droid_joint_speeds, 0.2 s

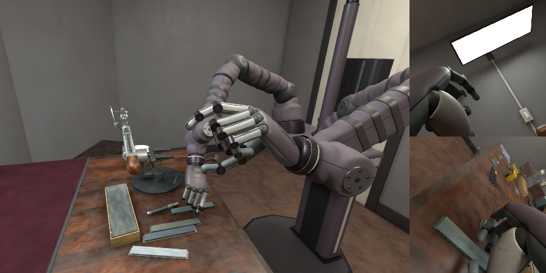R joints -16 69 10 78 12 17 -90, 644 130 6, 26 0 -96, 1 100 0, 17, tips 15 18 122, 15 65 123, 7 35 77, -9 34 67, -22 32 60. L joints 69 39 50 107 -62 -53 5, 723 423 361, 90 -29 -33, -34 0 -94, 45, tips 15 1 140, 15 -84 140, 7 -35 80, -9 -32 70, -22 -32 63. Torso joints 539. Camera 838 744 500, -33 -88 -33, -94 33 4

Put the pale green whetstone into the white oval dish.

[0.00, 0.00, 0.00, 0.00, 0.00, 0.00, 0.00, 0.85, 0.001, 0.006, 0.000, 0.000, 0.000, 0.000, 0.000, 0.000, 0.006, 0.000, -0.005, 0.005, 0.000, 0.000, 0.000, 0.00, 0.00, 0.00, 0.00, 0.00, 0.00, 0.00, 0.61, 0.000, 0.000, 0.000, 0.000, 0.000, 0.000, 0.000, 0.000, 0.000, 0.000, 0.000, 0.000, 0.000, 0.000, 0.000, 0.000]
